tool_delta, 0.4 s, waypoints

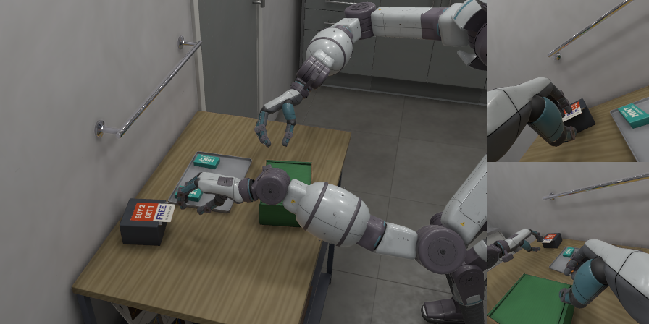R 81 977 1460, -3 75 -67, -100 0 5, 32, tips 22 32 153, 30 84 155, 6 84 154. L -161 1023 1214, -58 80 14, 80 59 -4, 33, tips 21 -31 153, 30 -84 155, 6 -84 155. Base. Camera 1128, -1 59 81, 100 2 0

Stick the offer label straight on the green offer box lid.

R500500500500500500501t500499500i500501500m500499500 L494485523508490504499t500500500i499500500m500500500 B500500500
